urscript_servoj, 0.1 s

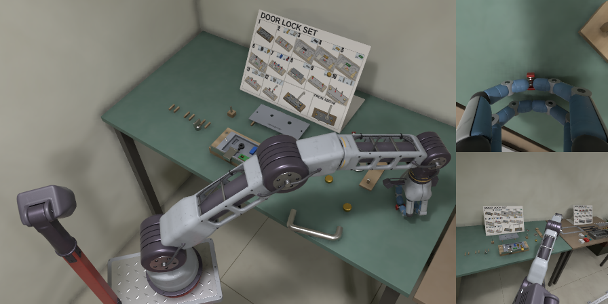R joints 91 47 58 0 75 -83, 309 -710 10, 0 1 -100, 99 -14 0, 5, tips 18 -12 131, 18 10 132, -18 6 129, -18 -6 129. Torso joints 186. Base. Camera -295 -185 1143, 64 -3 -77, -17 -98 -10
servoj([1.5855, 0.8263, 1.0163, 0.0007, 1.3047, -1.4425])
rq_move(245)
set_thumb([0.018, -0.012, 0.131])
set_index([0.018, 0.010, 0.132])
set_middle([-0.018, 0.006, 0.129])
set_ring([-0.018, -0.006, 0.129])
set_torso([0.186])
set_base([0.000, 0.000, 0.0000])

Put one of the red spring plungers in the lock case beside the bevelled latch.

servoj([1.5832, 0.8042, 0.9593, 0.0006, 1.3828, -1.4446])
rq_move(255)
set_thumb([0.018, -0.006, 0.128])
set_index([0.018, 0.002, 0.128])
set_middle([-0.018, 0.002, 0.127])
set_ring([-0.018, -0.002, 0.127])
set_base([0.000, 0.000, -0.0003])
